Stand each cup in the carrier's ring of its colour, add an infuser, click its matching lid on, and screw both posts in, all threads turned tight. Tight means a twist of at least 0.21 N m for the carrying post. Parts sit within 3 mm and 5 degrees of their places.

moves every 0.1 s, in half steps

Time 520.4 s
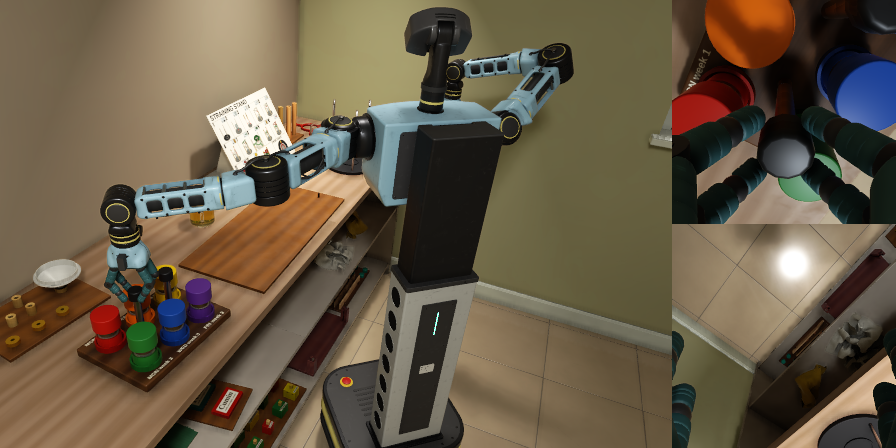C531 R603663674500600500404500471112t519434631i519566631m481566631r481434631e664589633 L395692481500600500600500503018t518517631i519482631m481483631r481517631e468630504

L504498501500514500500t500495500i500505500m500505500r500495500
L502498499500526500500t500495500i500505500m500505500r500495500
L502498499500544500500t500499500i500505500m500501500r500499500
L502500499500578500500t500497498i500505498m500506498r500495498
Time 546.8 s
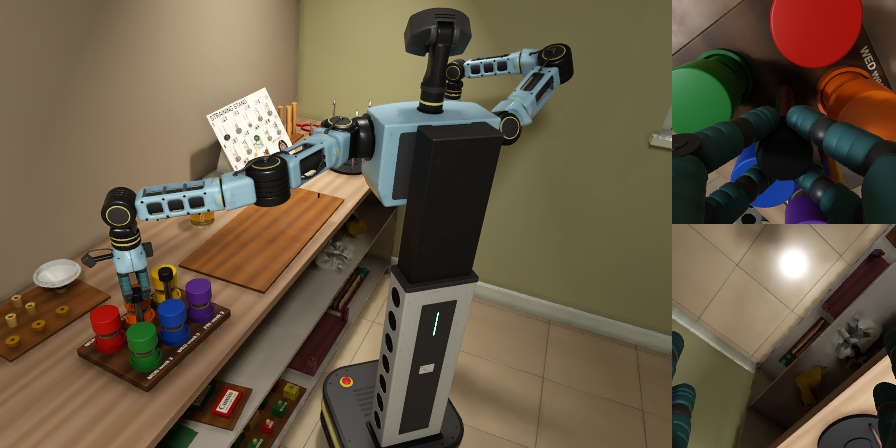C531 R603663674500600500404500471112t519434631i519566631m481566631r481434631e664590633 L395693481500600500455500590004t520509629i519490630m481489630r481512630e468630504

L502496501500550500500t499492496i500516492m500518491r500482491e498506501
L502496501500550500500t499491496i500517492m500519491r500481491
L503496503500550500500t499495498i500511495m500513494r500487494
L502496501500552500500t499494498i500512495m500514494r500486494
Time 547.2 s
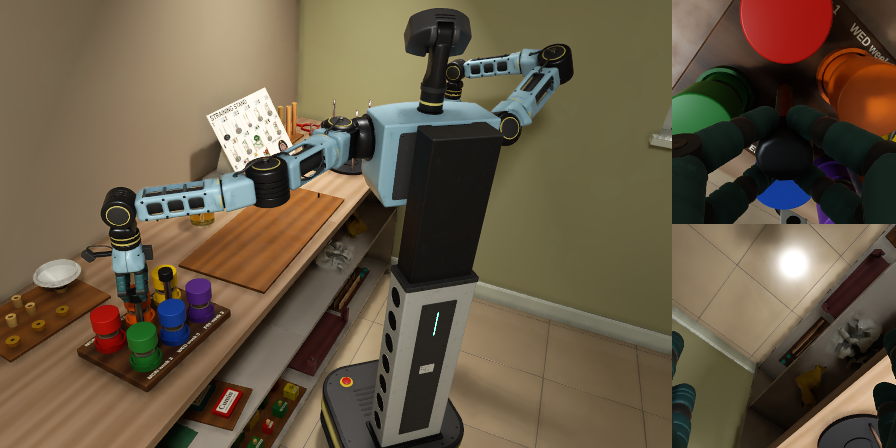C531 R603663674500600500404500471112t519434631i519566631m481566631r481434631e664590632 L395693481500600500481500598004t520509629i519489630m481489630r481512630e468631504

L502496501500552500500t499495498i500511495m500513494r500487494
L502496501500552500500t499493497i500513494m500515493r500485493
L502496501500552500500t499495498i500511495m500513494r500487495
L502496501500552500500
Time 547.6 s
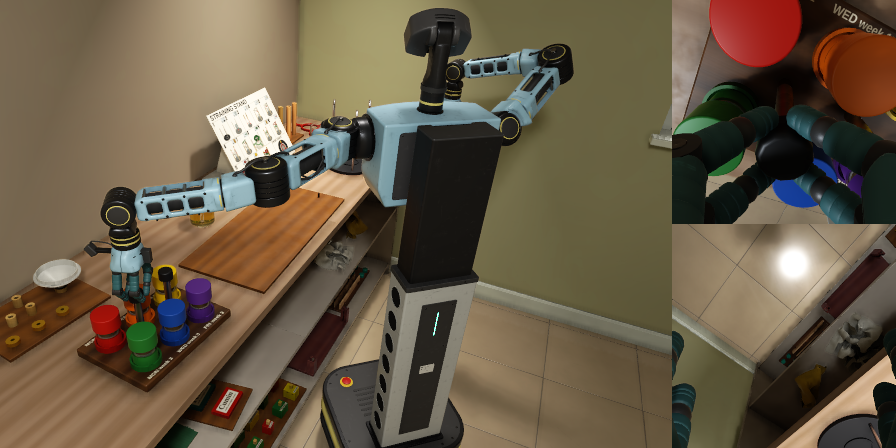C531 R603663674500600500404500471112t519434631i519566631m481566631r481434631e664590632 L395693481500600500509500600004t520509629i519489630m481489630r481512631e468630504

L502496501500552500500
L502496501500552500500t499494497i500513494m500514493r500486493
L502496501501552502500t499493496i500515493m500516492r500484492
L502496501501550502500t499492496i500517492m500518491r500482491
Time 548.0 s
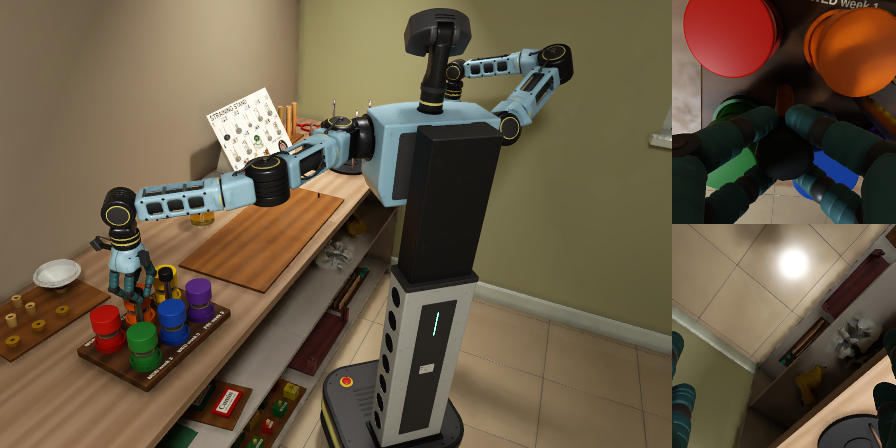C531 R603663674500600500404500471112t519434631i519566631m481566631r481434631e664590632 L395693481500600500536500593003t520508629i519489630m481490630r481512630e468630504

L502498501500492500500t498492496i500518491m500518491r500481491
Lt498492496m500517491r500481491
hold
hold
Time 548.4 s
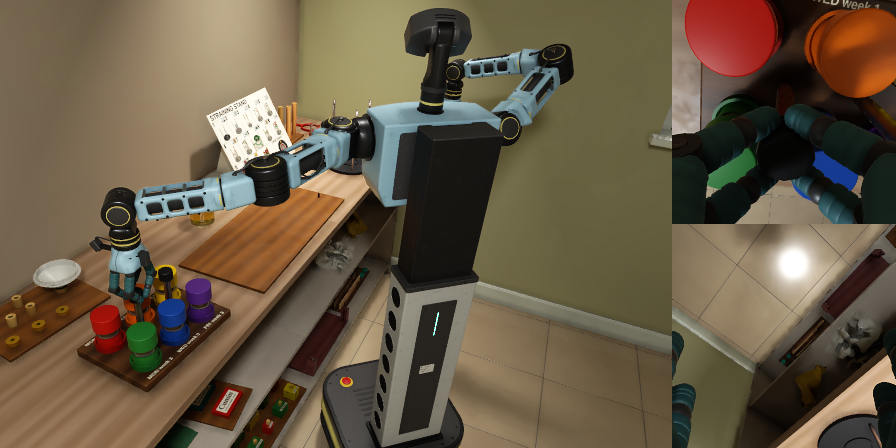C531 R603663674500600500404500471112t519434631i519566631m481566631r481434631e664590632 L395693481500600500531500595002t521508629i519490630m481491630r481511630e468630504

hold
L502498501500506500500t498490496i500519490m500519490r500481490
L502498501500514500500i500520490m500520490r500480490
L502498501500520500500t498490495m500520489r500479489
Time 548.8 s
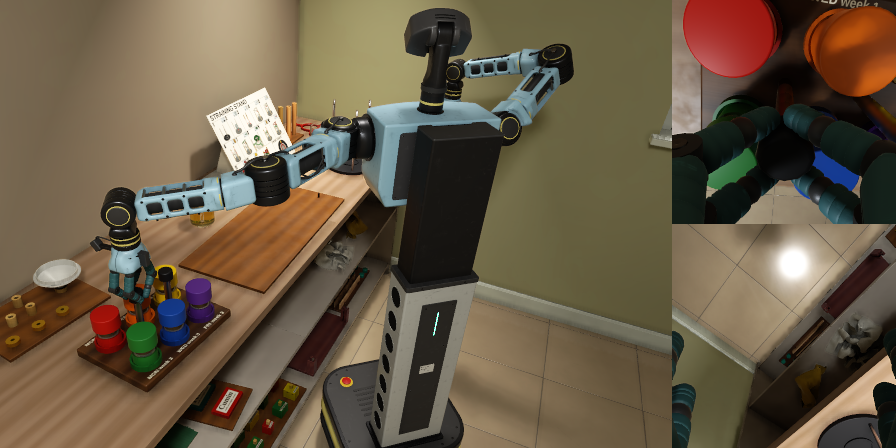C531 R603663674500600500404500471112t519434631i519566631m481566631r481434631e664590632 L395693481500600500535500594001t521507629i519490630m481491630r481511630e468630504

L502498501500522500500t498490495m500521489
L502498501500524500500
L502498501500526500500
L502498501500526500500
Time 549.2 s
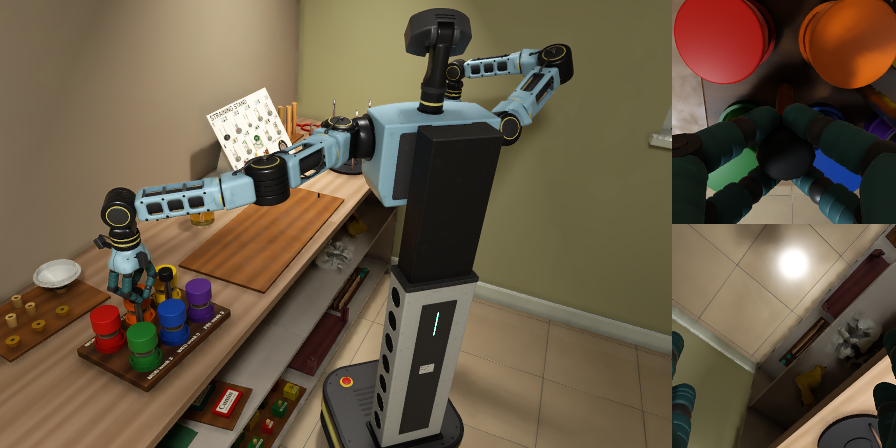C531 R603663674500600500404500471112t519434631i519566631m481566631r481434631e664590632 L395693481500600500544500590001t521507628i519490630m481492629r481511630e468630504

L502498501500526500500
L502498501500522500500
L502498501500518500500
L503498503500514500500
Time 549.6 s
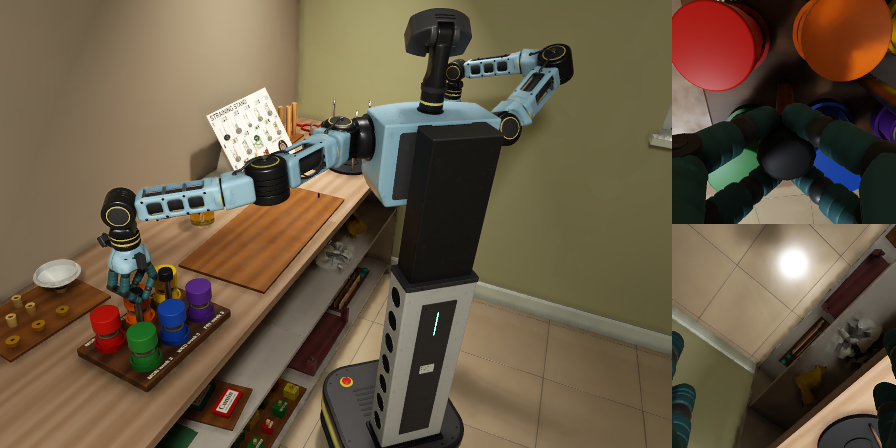C531 R603663674500600500404500471112t519434631i519566631m481566631r481434631e664590633 L395693481500600500555500584001t521506628i519490630m481493629r481511630e468630504

L503498503500510500500
L503498503500510500500
L503498503500510500500
L503498503500510500500
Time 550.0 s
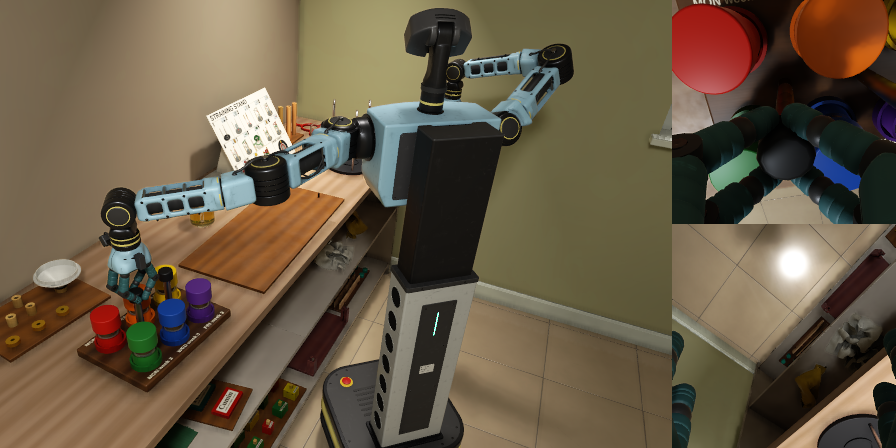C531 R603663674500600500404500471112t519434631i519566631m481566631r481434631e664590632 L395693481500600500559500581001t521506628i519489630m481493629r481511630e468630504

L503498503500510500500
L503498503500510500500
L503498503500510500500
L503498503500510500500
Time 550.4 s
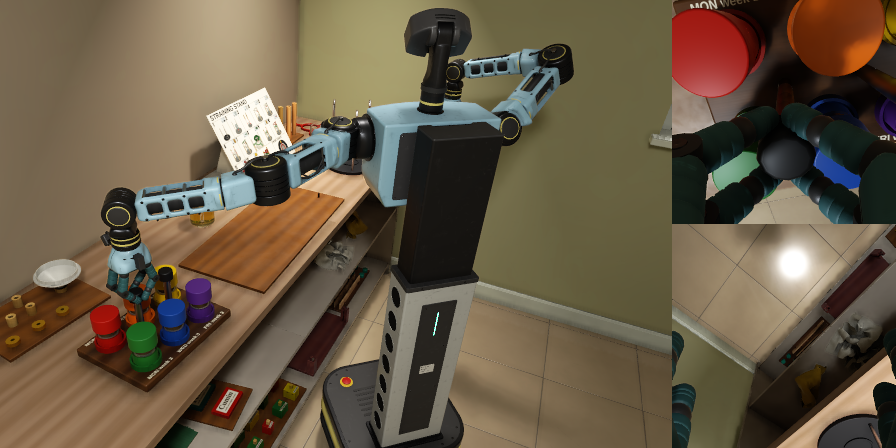C531 R603663674500600500404500471112t519434631i519566631m481566631r481434631e664590632 L395693481500600500563500578001t521506628i519489630m481493629r481511630e468630504

L503498503500510500500
L503498503500510500500
L503498503500510500500
L503498503500510500500
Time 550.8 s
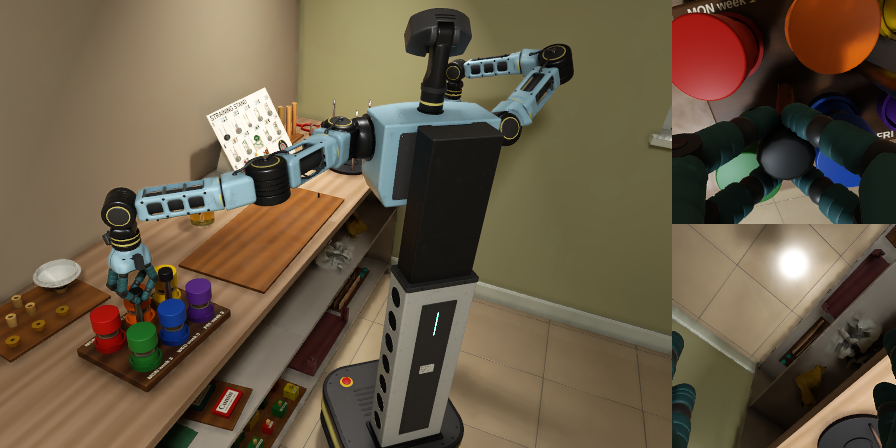C531 R603663674500600500404500471112t519434631i519566631m481566631r481434631e664590632 L395693481500600500566500575001t521506628i519489630m481493629r481511630e468630504

L503498503500510500500
L503498503500510500500
L503498503500512500500
L503498503500516500500
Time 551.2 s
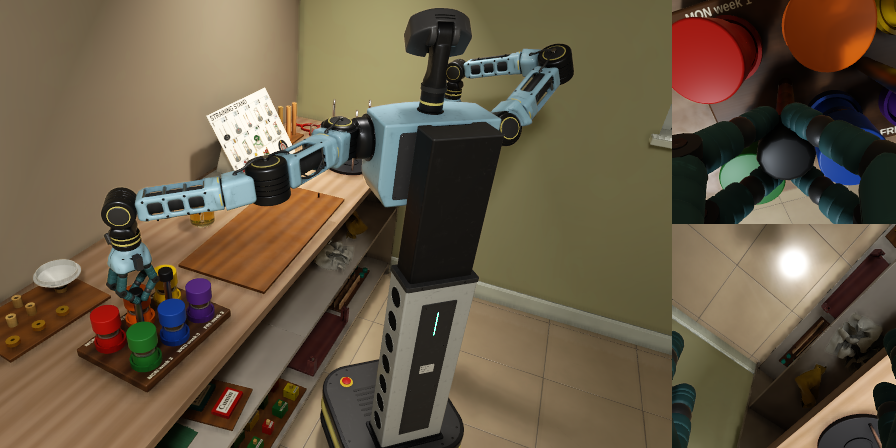C531 R603663674500600500404500471112t519434631i519566631m481566631r481434631e664590632 L395694481500600500570501571001t522506628i519489630m481494629r481511630e468630504

L503498503500520500500
L503498503500524500500
L503498503500526500500
L503498503500528500500e500508500
